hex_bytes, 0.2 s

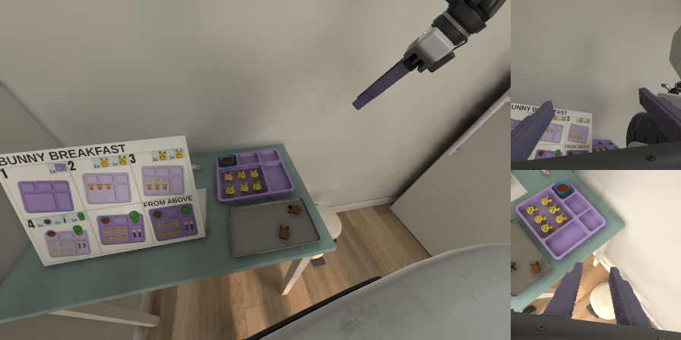R 281 187 449, -40 87 30, 60 0 80, 40. L -345 110 -182, 21 -24 95, 88 -37 -29, 128. Base. Head -20 45. Camera 1357, 0 71 71, 100 0 0

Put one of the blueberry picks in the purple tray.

800800800800800800B048008008008008008000007E080181A800800
